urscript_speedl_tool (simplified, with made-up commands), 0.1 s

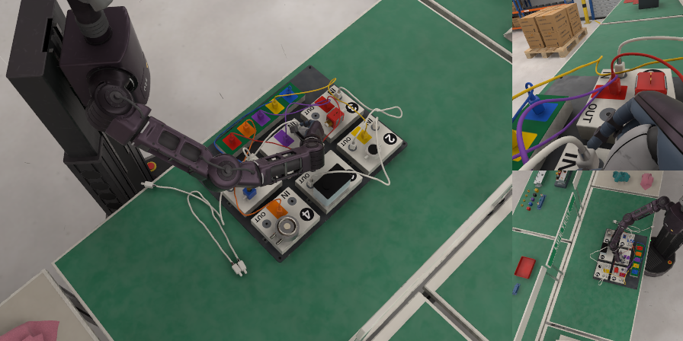R 54 1419 835, -54 67 51, 75 11 65, 13, tips 14 20 105, 15 52 105, 5 38 53, -9 36 47, -18 35 42. Base. Camera 1486, -5 90 44, 100 5 0

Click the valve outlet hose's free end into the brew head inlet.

speedl(in_tool([0.019, -0.010, -0.007, 0.00, 0.00, 0.00]), a=5)
rq_move(215)
set_thumb([0.001, 0.016, -0.010])
set_index([0.000, 0.000, 0.000])
set_middle([0.000, -0.010, 0.030])
set_ring([0.000, -0.010, 0.030])
set_little([-0.005, -0.005, 0.026])
set_base([0.000, 0.000, 0.00])
